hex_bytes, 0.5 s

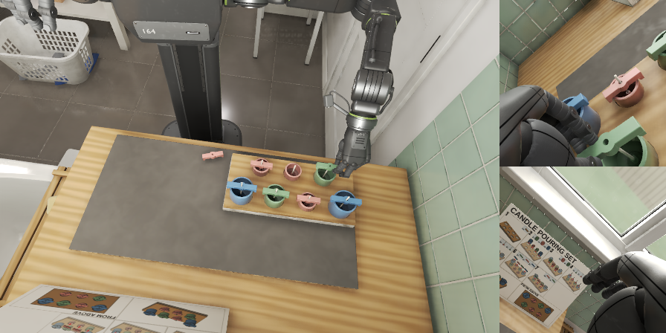R -192 206 324, -5 99 -10, -21 -11 -97, 81, tips 13 -10 103, 18 89 104, 3 90 105, -11 90 102, -24 88 86. L 257 609 344, -4 100 0, 6 0 100, 9, tips 12 -28 105, 20 -49 106, 5 -51 105, -9 -36 48, -18 -34 44. Base. Camera 713, 5 87 48, 100 -6 0

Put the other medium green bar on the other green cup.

8008008008008008000008008008008008008008008008008008008008008008008028068A9800800800FFF8008008007F580E7F2800800800800800800800800800800800800
